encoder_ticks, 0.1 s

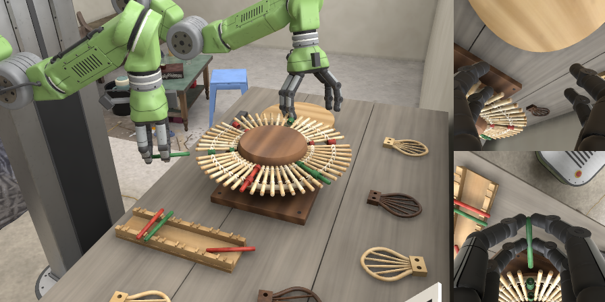R joints -18 -30 67 81 105 165 -6, 399 -92 106, 0 0 -100, -63 78 0, 3, tips 18 -10 146, 18 9 146, -18 9 146, -18 -9 146. L joints 14 5 38 73 146 132 -3, 575 259 98, 24 -18 -95, 59 81 0, 99, tips 18 58 147, 18 -57 147, -18 -58 147, -18 57 146. Torso joints 715. Base. Camera 929 -579 537, -50 69 -52, 82 57 -4
1839,1709,2814,2967,3244,3921,1984,3,18,-10,146,18,9,146,-18,9,146,-18,-9,146,2207,2102,2485,2880,3710,3546,2010,99,18,58,147,18,-57,147,-18,-58,147,-18,57,146,715,0,0,2048

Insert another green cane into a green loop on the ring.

1839,1709,2814,2967,3244,3921,1984,0,18,0,142,18,-5,139,-18,-6,140,-18,6,140,2207,2102,2485,2880,3710,3546,2010,99,18,58,147,18,-58,147,-18,-58,147,-18,58,146,715,0,0,2048
